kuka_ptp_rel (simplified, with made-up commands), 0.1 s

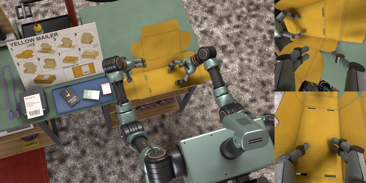R joints 25 -8 76 29 -96 0, 547 -38 862, 1 59 -80, 99 10 9, 60, tips 0 -39 145, 12 38 147, -12 38 146. L joints 33 7 81 41 -100 -86, 609 155 956, 18 -55 -81, 14 83 -53, 60, tips 0 39 145, 12 -37 146, -12 -38 147. Torso joints 751. Base. Camera -61 409 2583, 31 -13 -94, -28 -96 4

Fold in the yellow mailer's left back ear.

R: PTP_REL {A1 0.08, A2 0.01, A3 -0.14, A4 0.02, A5 0.05, A6 -0.01}
R: GRIP(44.9)
L: PTP_REL {A1 -0.12, A2 -0.19, A3 -3.69, A4 -0.67, A5 4.14, A6 -3.31}
L: GRIP(59.8)
